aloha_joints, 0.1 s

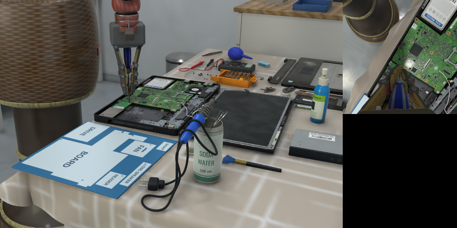R joints 46 45 1 130 3 4 -150, 324 -302 64, 0 0 -100, 98 18 0, 11. Torso joints 258. Base. Camera 416 -1443 457, 2 92 -39, 100 -2 1
[0.803, 0.783, 0.025, 2.263, 0.053, 0.070, -2.613, 0.08, 0.258, 0.000, 0.000, 0.000]

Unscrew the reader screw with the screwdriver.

[0.802, 0.778, 0.024, 2.264, 0.056, 0.075, -2.612, 0.01, 0.258, 0.000, 0.000, 0.000]
